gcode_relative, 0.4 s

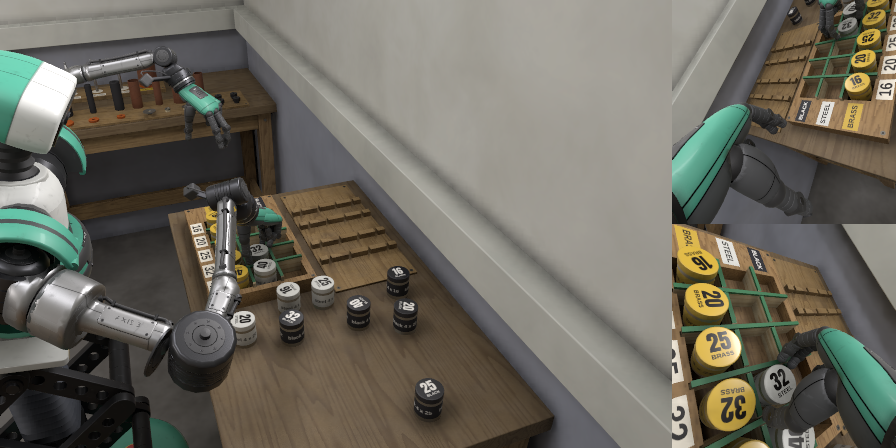R 466 25 924, -1 0 -100, 70 71 -1, 56, tips 14 11 125, 24 82 125, 6 82 125, -10 40 61, -22 40 54. L 426 392 1041, -2 0 -100, -71 70 1, 93, tips 15 7 124, 24 -101 126, 7 -101 125, -10 -40 66, -21 -39 60. Base. Camera 280 -1004 1642, 29 80 -54, 94 -34 -1

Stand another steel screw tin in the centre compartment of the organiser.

T1 G91 G1 X10.5 Y-15.8 Z25.9 A0.0 B0.0 C0.0 S56.6
T1 M100 (middle) 1.0 0.7 0.0
T1 M100 (ring) 0.5 -0.3 2.1
T1 M100 (little) 0.2 -0.6 3.9
